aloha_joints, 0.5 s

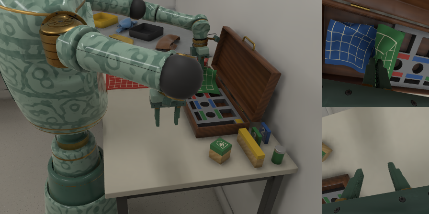R joints 98 49 -117 131 -130 83 -24, 328 -198 942, -1 0 -100, -100 9 1, 52. L joints 76 25 -80 58 -130 89 3, 602 193 911, 8 -10 -99, -7 -99 10, 4. Torso joints 381. Base. Camera 103 -958 1537, 21 80 -56, 97 -25 1
[1.318, 0.430, -1.401, 1.015, -2.262, 1.555, 0.049, 0.04, 1.704, 0.862, -2.049, 2.292, -2.265, 1.449, -0.428, 0.47, 0.381, 0.000, 0.000, 0.000]

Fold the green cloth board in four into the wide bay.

[1.254, 0.506, -1.337, 0.911, -2.151, 1.469, -0.129, 0.05, 1.704, 0.861, -2.049, 2.292, -2.266, 1.449, -0.427, 0.47, 0.381, 0.000, 0.000, 0.000]
